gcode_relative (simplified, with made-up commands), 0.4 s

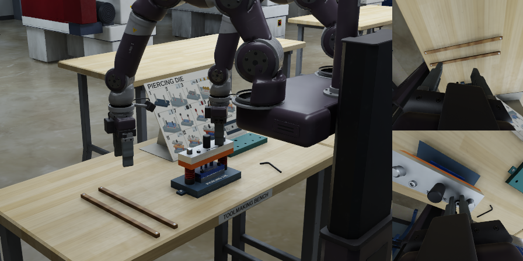R 367 -16 138, 0 0 -100, 61 -79 0, 12. L 389 359 184, 1 0 -100, 93 -37 1, 70. Base. Camera -702 1198 736, 66 -68 -33, -72 -69 0

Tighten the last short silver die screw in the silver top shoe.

T1 G91 G1 X1.1 Y-1.9 Z0.0 A0.2 B0.0 C-24.4 S27.2
T2 G91 G1 X0.4 Y0.3 Z-0.3
